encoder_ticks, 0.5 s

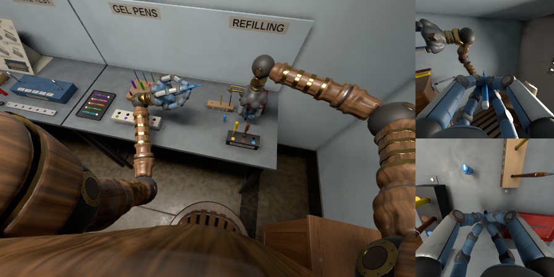R joints 32 73 -95 97 73 -87 111, 671 -72 70, 0 0 -100, 71 -71 0, 20, tips 0 -20 179, 20 0 179, 0 20 179, -20 0 179. L joints 33 10 -11 96 127 -102 155, 560 203 292, -2 -87 50, 66 36 66, 6, tips 0 12 179, 13 0 179, 0 -13 179, -13 0 179. Torso joints 365. Camera 101 15 771, 47 10 -88, 22 -98 0
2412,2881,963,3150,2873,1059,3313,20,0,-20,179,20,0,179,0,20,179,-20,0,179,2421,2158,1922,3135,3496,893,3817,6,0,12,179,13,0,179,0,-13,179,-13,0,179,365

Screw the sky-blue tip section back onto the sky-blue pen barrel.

2411,2874,959,3144,2866,1064,3310,20,0,-19,179,19,0,179,0,20,179,-20,0,179,2421,2158,1922,3134,3496,893,3817,0,0,6,175,0,-1,172,0,-2,173,-1,0,173,365
